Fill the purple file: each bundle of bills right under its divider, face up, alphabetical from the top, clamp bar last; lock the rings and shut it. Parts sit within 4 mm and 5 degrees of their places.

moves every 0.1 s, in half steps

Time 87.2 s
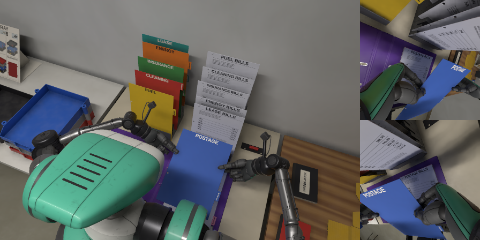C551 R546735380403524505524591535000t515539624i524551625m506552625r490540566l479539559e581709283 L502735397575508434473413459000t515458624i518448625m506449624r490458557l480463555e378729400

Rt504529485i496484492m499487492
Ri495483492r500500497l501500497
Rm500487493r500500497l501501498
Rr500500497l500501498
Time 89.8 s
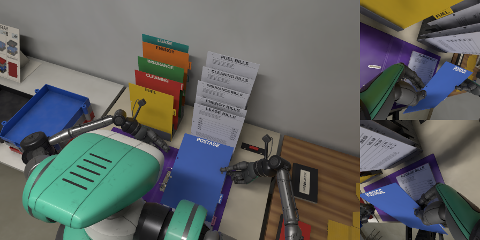C551 R548740379402519503519594527000t515540623i523550626m506551624r491540559l480537555e580713285 L491737403575508434474413459005t515463624i519443625m506443625r490459558l479463556e368726395

R531542491466498519500 L425482523t500501500m500499500
R525554492466498517500 L413478525i502500500r500500504l501499501
R514566496468498515500 L403474529i502500500m500499501r500500502l501500501
R504572499473500510500 L400472531r500500502l500500501
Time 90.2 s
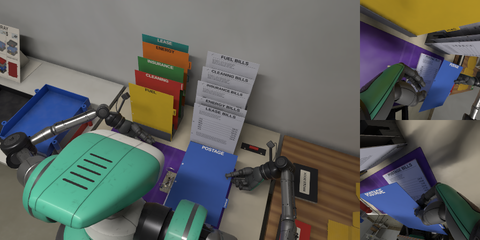C551 R553750378400507498507600505000t515540623i523550626m506551624r491540559l480537555e579722294 L474733408575508434474413459006t515464624i523442625m506442625r490459564l479462557e356717388

R496562503481500505500 L407474528l500500501
R496544503488500502500 L424478522r500500502
R498524500494500499500 L455488511500502500500l500499501
L482496505
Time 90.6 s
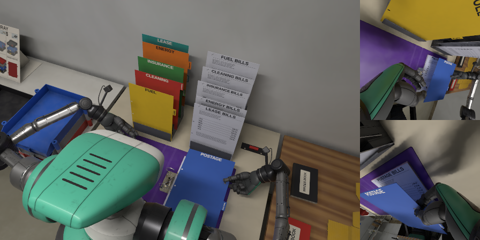C551 R553760378400504497504600495000t515540623i523550626m506551624r491540559l480537555e577727298 L458729413575508434474413459007t515464624i524442625m506442626r490459566l479462558e347707381

Ll500499501
hold
R500498500
hold
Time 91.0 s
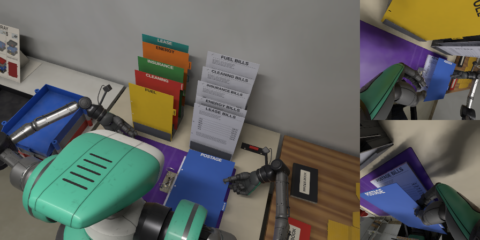C551 R553760378400505497505600495000t515540623i523550626m506551624r491540559l480537555e577727298 L458729413575508434473413459007t515464624i524442625m506442626r490459566l478461559e348707381

hold
L500502500
hold
hold
hold
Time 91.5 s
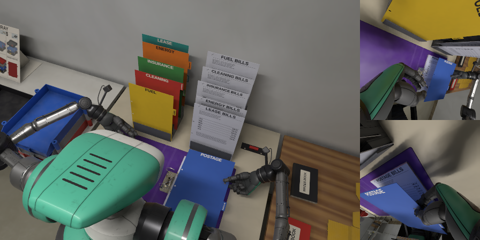C551 R553760378400505497505600495000t515540623i523550626m506551624r491540559l480537555e577727298 L458729413575508434473413459007t515464624i524442625m506442626r490459566l478461559e348707381

R492502503495500497500 L490494516504498497500
R483506507493500491500 L479490534509498495500
R477508511492500487500 L462486558515496492500
R477510511492500487500 L451482578519494489500
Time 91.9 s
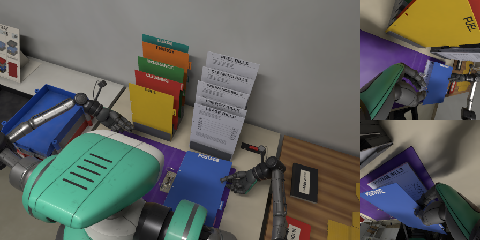C551 R550762380401511497512599490000t515540623i523550626m506551624r491540559l480537555e577727299 L453727421576510436471417452007t515464624i524442625m506442626r490459566l478461559e347706381

R483516507495500491500 L442478596522492487500
R490520503 L437476605526492486500e503496506
R496522501498500498500 L437474605526492486500
R500520500 L444474601526492486500
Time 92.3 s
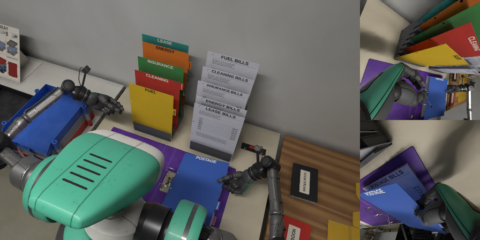C551 R548766380401515496515598488000t515540623i523550626m506551624r491540559l480537555e576728300 L440722443581513442466430437007t515464624i524442625m506442626r490459566l478461559e347706382

R500520500497500496500 L462476597524492484500
R498522500 L480476594526490484500
R498514500499500496500 L504474594526490484500
L523474596528490484500
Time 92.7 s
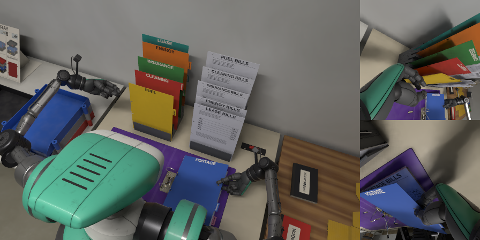C551 R547769380402517496517598487000t515540623i523550626m506551624r491540559l480537555e576730301 L438718462585514450463447424007t515464624i524442625m506442626r490459566l478461559e354713388

L540472601530490481500
R500500500 L549470610534488481500
L556468615535486480500
L556468615535486480500
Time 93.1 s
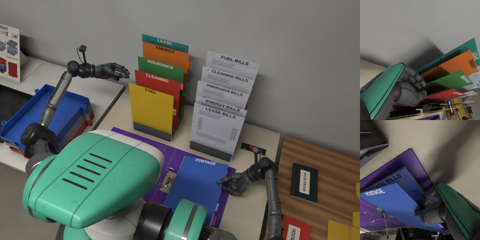C551 R548769380402517496518598487000t515540623i523550626m506551624r491540559l480537555e576729301 L447712485590513459464471411007t515464624i524442625m506442626r490459566l478461559e372718401

L550470604532488481500
L544474588526490484500
L532480564518492487500
L522486541513494492500
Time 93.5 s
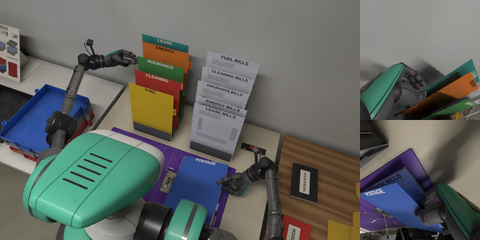C551 R548769380402517496518598487000t515540623i523550626m506551624r491540559l480537555e576729301 L455707502593509466467490406007t515464624i524442625m506442626r490459566l478461559e392712411

L511492521
L505496507
L500498502500498500500
hold
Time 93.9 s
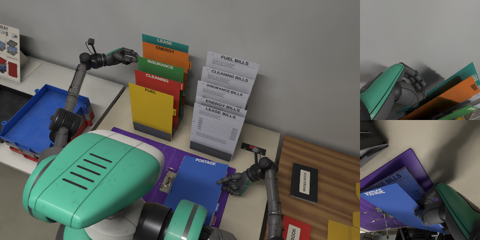C551 R548769380402517496518598487000t515540623i523550626m506551624r491540559l480537555e576729301 L456707503594509467468492406007t515464624i524442625m506442626r490459566l478461559e396710413

hold
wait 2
R500498498501502496500t502515494i498492497m499493497l500500501
R500498498502504490500t500499500i500499500m500499500l500500501 L500500500
R500500498504506483500i500501500m500501500l501500500
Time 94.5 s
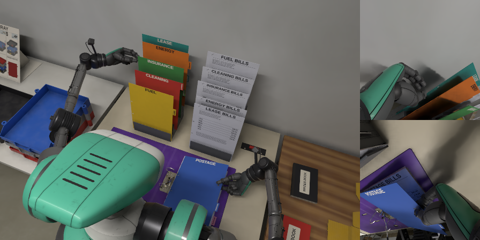C551 R548769380402521498521597488000t515539624i524550626m506551625r491540559l480537556e576729299 L456707504594509467468492406007t515464624i524442625m506442626r490459566l478461559e396710413

R500504498503506477500t500499500i500502500m500502500l501500500
R501508496505508469500t500499500i500503500m500503500
R505512493507510463500t500498500i500503500m500503500
R509508491506512461500t500497500i499503500m500503500
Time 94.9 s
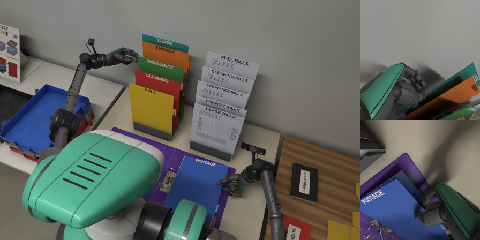C551 R548772380408540504539591489002t515537624i524553626m506554625r491540559l480537555e578724294 L456707504594509467468492406007t515464624i524442625m506442626r490459566l478461559e396710413

R509504491506512461500t500499500
R509504491507510463500t500501500i500501500
R509506491505508469500
R513508492503506481500
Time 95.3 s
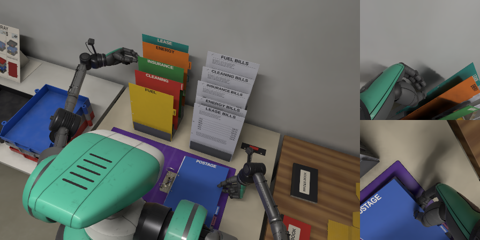C551 R551774378422561513560579489005t515536624i523556626m506556625r491540559l480537555e580717289 L456707503594509467468492406007t515464624i524442625m506442626r490459566l478461559e396710413

R515506494
R517506493
R517502491
R523492490
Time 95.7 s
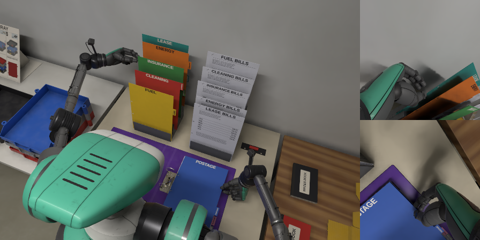C551 R554775377424564514563577489004t515537624i523556626m506556625r491540559l480537555e580714287 L456707504594509467468492406007t515464624i524442625m506442626r490459566l478461559e396710413

R529480492500498502500i500503500r500500502l500500501
R531472501503492506500t500499500m500501500r500500503
R529464518507486509500r500499503
R530454540511480517500m500501500l500501501
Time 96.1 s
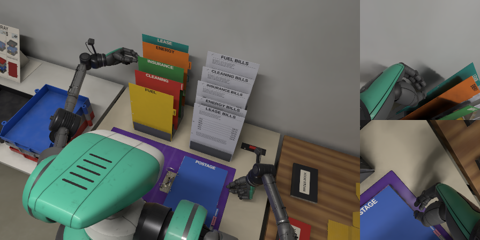C551 R560770377421561512560579494007t515536624i523558626m506557625r491540561l480537556e581712287 L456706503594509467468492406007t515464624i524442625m506442626r490459566l478461559e396710413

R535442555515474522500r499500502
R537432569518468526500i500499499r499500502
R540426577522464527500l500500501
R536426576528464522500r500500502l500500501
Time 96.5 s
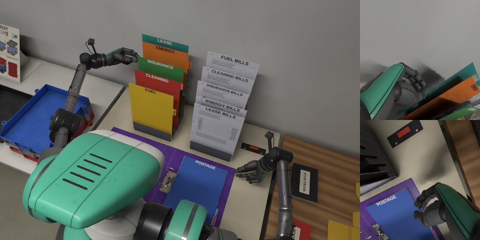C551 R567756390411546500545588515007t515536624i523558625m506558625r490539563l479538557e579722303 L456707503594509467468492406007t515464624i524442625m506442626r490459566l478461559e396710413

R530432568535472515500
R522444551543484502500l500501501
R514456536551496490500r500501501e505494477
R510464525558504481500r500501501l500501501
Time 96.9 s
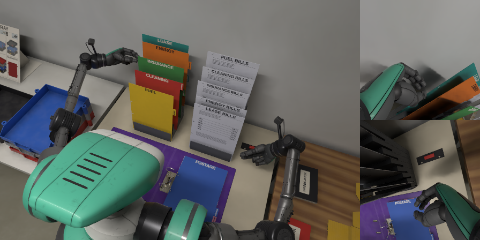C551 R572745402410543500538580546007t515536624i523557625m506558625r490539565l479539559e578723311 L456707504594509467468492406007t515464624i524442625m506442626r490459566l478461559e396710413

R507466521563508478500r500501501
R505470521567510476500
R504470524569510475500
R502470524567510476500
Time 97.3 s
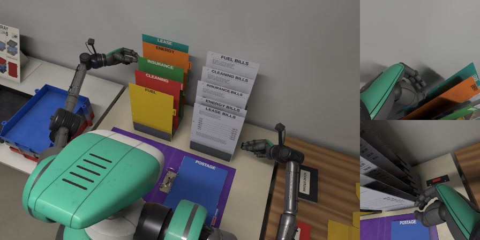C551 R574739407418551527552545572007t515536624i523557625m506558625r490540566l479539559e578723296 L456707503594509467468492406007t515464624i524442625m506442626r490459566l478461559e396710413

R502472524565510478500
R501476520560510481500
R503480518552508484500
R502486512539506488500
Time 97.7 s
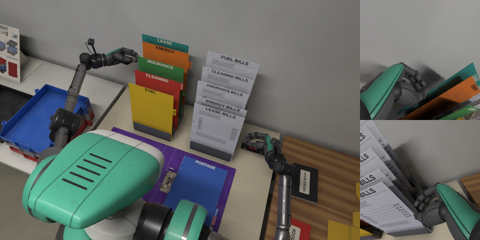C551 R575733412428545553561505579007t515536624i523558625m506558625r490540566l479539559e573731288 L456707503594509467468492406007t515464624i524442625m506442626r490459566l478461559e396710413

R501492508525504492500
R501496504512502496500
hold
hold
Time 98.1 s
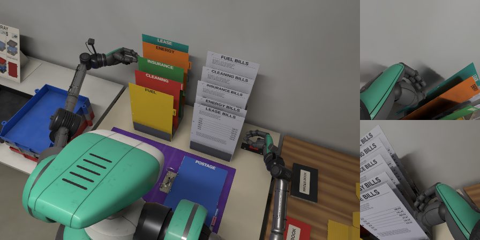C551 R576732414431541559562494578007t515536624i523558625m506558625r490540566l479539559e570735287 L456707503594509467468492406007t515464624i524442625m506442626r490459566l478461559e396710413

R498500500500500500500
R496500501 L502500498
R486500504 L513500492
R475500510 L525500488
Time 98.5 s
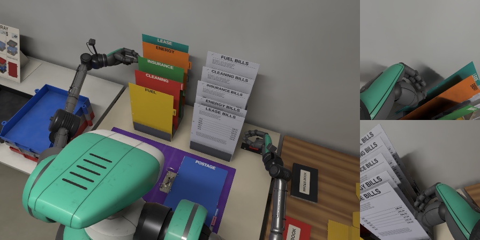C551 R574732414431541559562494578007t515536624i523558625m506558625r490540566l479539559e570735287 L457707503594509467468492406007t515464624i524442625m506442626r490459566l478461559e396711412

R468498513 L530500485
R466498513 L530498485e487518494
R470498513 L528500486e489514494
R473500510502500500500 L525500488e493510495
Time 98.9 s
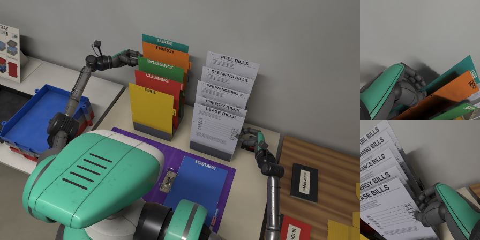C551 R567732417431541559562493578007t515536624i523558625m506558625r490540566l479539559e571735288 L463707500594509467468492406007t515464624i524442625m506442626r490459566l478461559e394715411

R485498506 L517500493
hold
Ri500501501m500501501 L500498500502500498500
R498500500
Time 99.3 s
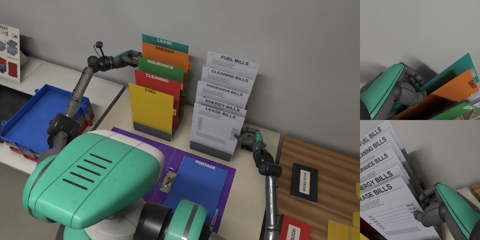C551 R566732418431541559563493578006t515536624i523558625m506557625r490540566l479539559e571736288 L465707499594509467468493406007t515464624i524442625m506442626r490459566l478461559e394716411

Rm500502501 L498500500500500500500
hold
Rm501502501
Rt500501501i500496500m501498501 Lt500498500i500503500m500503500
R498500498t500504500i500494499m500496500 L500498498t500495500i500505500m500505500
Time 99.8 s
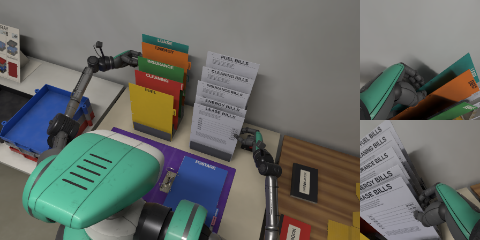C551 R566732417431541559563493578007t515536624i523558626m507557625r490540566l479539559e571736288 L465707499594509467468492406006t515464624i524443625m506442626r490459566l478461559e393716411

R497500496i500493499m500495500 L499498496i500505500m500506500
Rt500505500m500495500 Lt499496500i500505500m500505500
R500498498t500505499i500498499m500498499 L498500498t500496498i499503499m500503498
Rt502517494i498493497m499493496r500500498l500500498 L498500498t502483493i498508496m500507495r500500497l500500498
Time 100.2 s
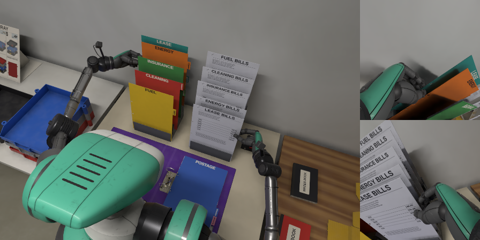C551 R566732417431541559562493578000t515539625i524553625m507553626r490540566l479539559e570736288 L465707499594509467468492406000t515461625i524448626m506447626r490459566l478461559e393716410

Rt504528486i497488494m498488492r500500497 Lt504472486i497512494m499512492l501500497
Rt504530484i496485493m498486491l501500497 Lt504470484i496514493m499514492r500500497
Rt504529485i496484493m499484491r500500497 Lt504471485r500500497l501499497
Rr500500497l501501497 Ll502502499
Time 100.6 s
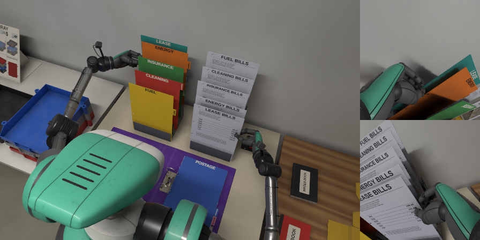C551 R566732417431541559562493578000t515542623i524552625m508553625r490540563l479539556e570736288 L465706499594509467468492406000t514458623i521448625m503447625r490459563l479461556e393716410

hold
Rr500500497l500500498 Lm503514492
Rl500500498
Rr500501497l500500498
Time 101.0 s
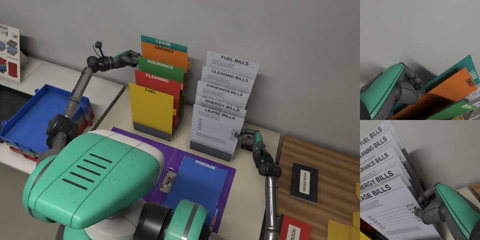C551 R566732417431541559562493578000t515541624i525552625m507552625r490540559l479540554e570736288 L465706499594509467468493406000t514458623i520448625m505447625r490460562l480463556e393716410

L500502500t505472486
hold
Rt504529485r499501499l500501499
hold
hold
Rr500501499l502498503
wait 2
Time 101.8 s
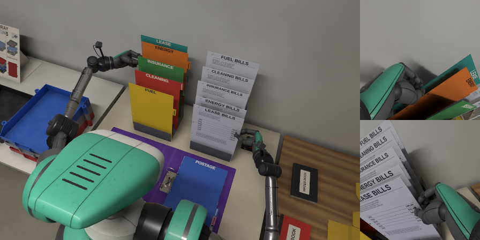C551 R566732417431541559562493578000t515541624i525552625m507552625r490542557l480539554e570736288 L465706499594509467468492406000t515458623i520448625m505447625r490460561l480463556e393716410

Rl501498502
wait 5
R500498500 L500498500
R500494500500500502500 L498494500
R504486499499494504500 L494482501499494496500
R510480500497486507500 L486466504499490492500
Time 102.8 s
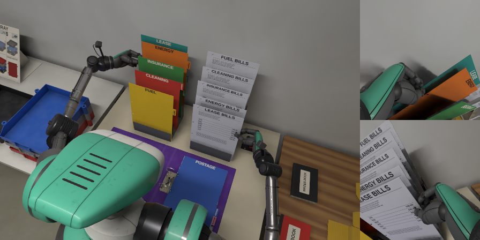C551 R566731417429540558561494579000t515541624i525552625m507552625r490542556l480537555e571735288 L464705499595508469469492405000t514458623i520448625m505447625r490460561l480463556e392716410

R516472500496480511500 L484454504499490490500
R518464501494476515500 L486446504499492490500
R516454500496480513500 L492440503497494490500
R512446500500488510500 L495436505497496490500
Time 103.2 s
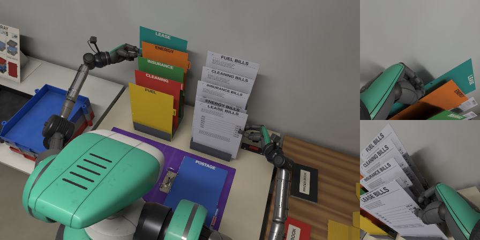C551 R569724417418536545549501587000t515541624i525551625m507552625r490542556l480537555e573734296 L462695500597501474475493404000t515458623i520448625m505448624r490460561l480463556e389716409

R508440501503496508500 L496434503499500492500
R506434501503500508500 L494436503499500492500
R506434501503500508500 L494430503500500488500
R504434501501500510500 L494422503500500486500
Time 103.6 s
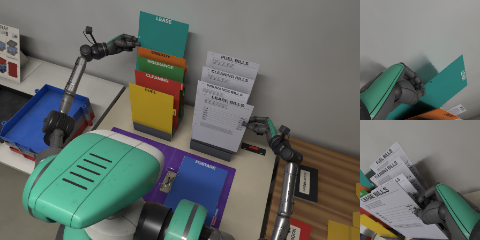C551 R570711417416531544547502588000t515541624i525551625m507552625r490542556l480537555e575731300 L461681501597495475475494403000t516458623i519447625m505449624r490460561l480463556e391711411

R499438496498500510500 L494408501502500484500e507462509
R492446485492502511500 L492396501502498484500e510458511
R475472467483500509500 L492394499504498483500e514456510
R463502453473500510500 L491398497504500483500
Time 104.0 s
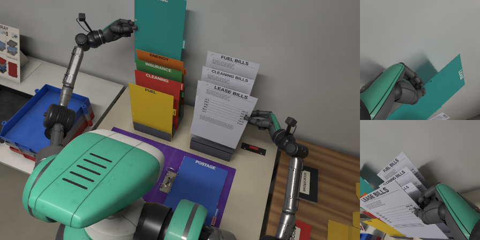C551 R568701414414528543547511587000t515541624i525551625m507552625r490542556l480537555e578725299 L459662502596485475475498403000t516458623i519447625m505450623r490460561l480463556e393703413

R462522449467498511500 L491400495506500483500
R469530452465496511500e510466458 L491402493508500483500
R478532459465492511500 L493400491510500484500
R484536464462492514500 L490400489510500484500
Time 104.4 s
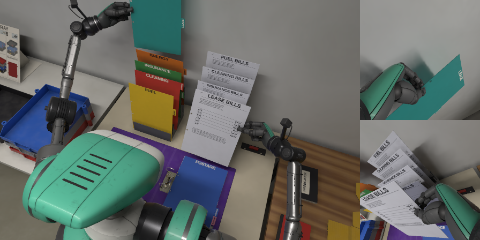C551 R561707404411530534544535583000t515541624i525551625m507552625r490542556l480537555e580719290 L458641500593476474474506404000t516458623i519447625m505450623r490460561l480463556e397694414

R490546463458490518500 L489410483506500487500
R490554459452490519500 L487430478503500491500
R489560455448488520500 L482458462500500500500
R487562453449488522500 L478482447495500505500e434534490
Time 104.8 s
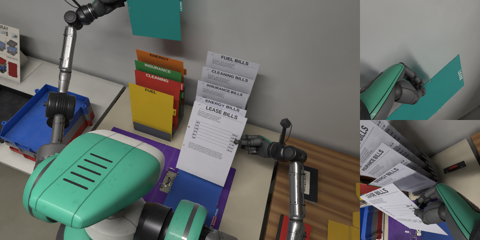C551 R559717396405527518532565569000t515541624i525551625m507552625r490542556l480537555e581715290 L455626496592471473474510404000t516458623i519446625m505450623r490460561l480463556e397689414

R487568455449490522500 L479510442489500510500
R488574457449490522500 L483528442488500512500
R490582461448490520500 L490550447486502514500
R491588465449492522500 L495568450486502516500
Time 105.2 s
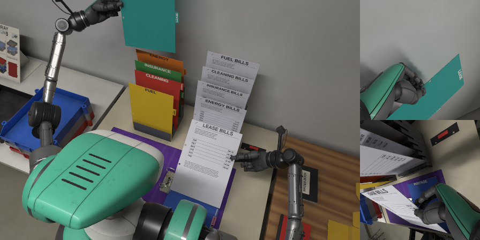C551 R556732387401516503516589543000t515541624i525551625m507552625r490542556l480537555e580717292 L452631484594477475475500403000t516458623i519446625m505450623r490460561l480463556e381698410

R493594469448494520500 L496588446483502521500
R493598469450496520500 L493600440480504525500
R494590473456496517500 L492604436478504528500e419514445
R494580475462498516500 L494602436480504525500e425504443
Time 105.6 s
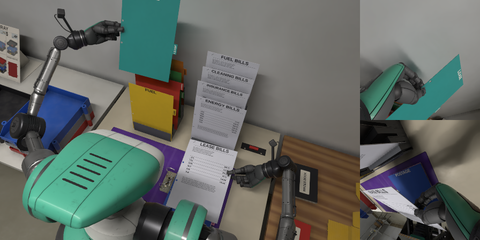C551 R555751380400502497501599510000t515540624i525551625m507552625r490542556l480537555e578724297 L451651473597489476475482405000t516458623i519446625m505450623r490460561l480463556e365704400

R495558482472498512500 L494596436479504521500
R496538488479498507500 L492588436479506519500
R499518494 L488584433476508518500
R500506498496500501500 L485582429476510514500
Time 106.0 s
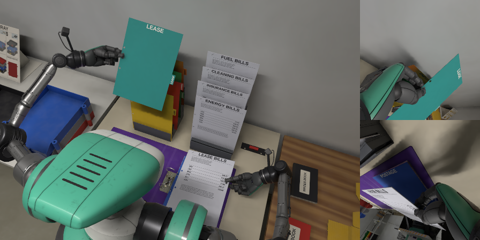C551 R554759378400495496495600494000t515540624i525550625m507552625r490542556l480537555e577728300 L450670459597498475476464410000t516458623i519446625m505450623r490460561l480463556e352702388

L484582421474510512500
L483584416474512512500
L481588412472512512500
L481590412472512512500e471428426
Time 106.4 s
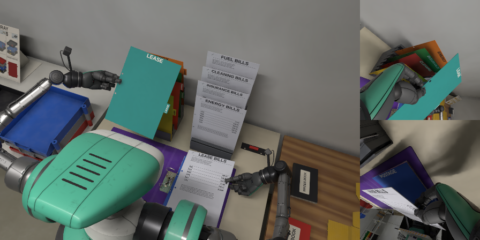C551 R554760378400495496495600494000t515540624i525550625m507552625r490542556l480537555e577728300 L447688442595501468473446420000t516458623i519446625m505450623r490460561l480463556e341690372

L481592414469512511500e483444438
L484594418469512511500e489470453
L487600425467512511500e493482469
L492602432468512513500
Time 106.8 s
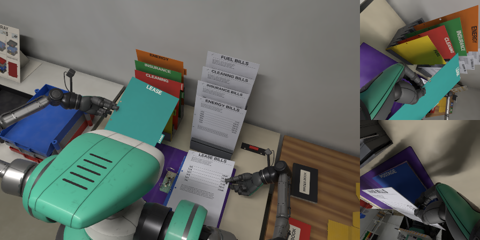C551 R554760378400495496495600494000t515540624i525550625m507552625r490542556l480537555e577728300 L443707425592500461473428436000t516458623i519446625m505450623r490460561l480463556e339682362

L495610440466512513500
L500610447464510514500
L503602455466508513500
L503590465472506512500
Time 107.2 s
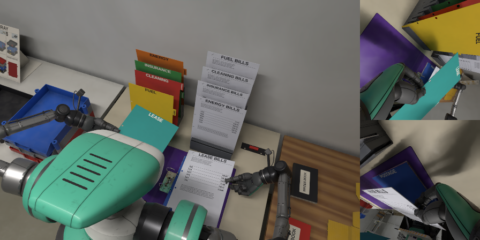C551 R554760378400495496495600494000t515540624i525550625m507552625r490542556l480537555e577728300 L443729414589497455477412458000t516458623i519446625m505450623r490460561l480463556e339683364

R500500498 L503566477479506509500
L502544486487504506500
L501520494494502503500
L499508496
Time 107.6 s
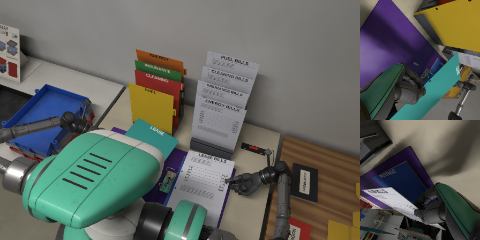C551 R554760378400495496496600494000t515540624i525550625m507552625r490542556l480537555e577728300 L443739410588496453479407469000t516458623i519446625m505450623r490460561l480463556e340687368

hold
L500498500
R498500500 L502498500
R490502503496502499500 L513498494
